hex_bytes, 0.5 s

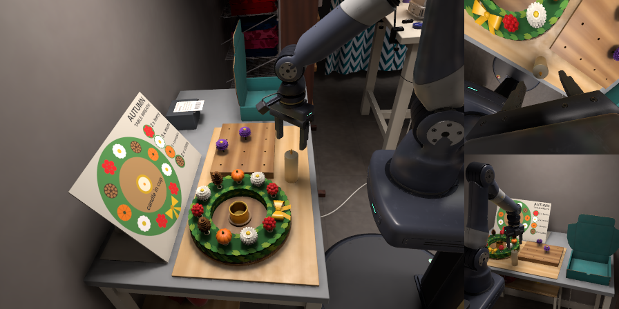R 103 535 681, 0 100 0, -68 0 73, 70. Base. Camera 695, -7 64 76, 99 12 0

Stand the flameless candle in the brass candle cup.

8187EC8968008008005DA800800800
